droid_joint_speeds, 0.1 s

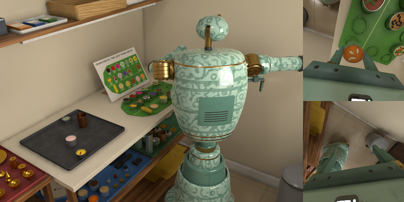R joints 36 87 -44 128 107 -95 70, 339 -389 92, 0 0 -100, 0 -100 0, 110. L joints 77 8 -66 65 105 -123 60, 569 53 102, -1 0 -100, 55 84 0, 56. Torso joints 304. Base. Camera -1391 405 994, 88 -6 -47, -8 -100 -3

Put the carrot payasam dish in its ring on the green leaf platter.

[0.00, 0.00, 0.00, 0.00, 0.00, 0.00, -0.01, 0.00, -0.06, -0.09, -0.01, -0.18, -0.18, 0.16, -0.17, 0.58, 0.000, 0.000, 0.000, 0.00]
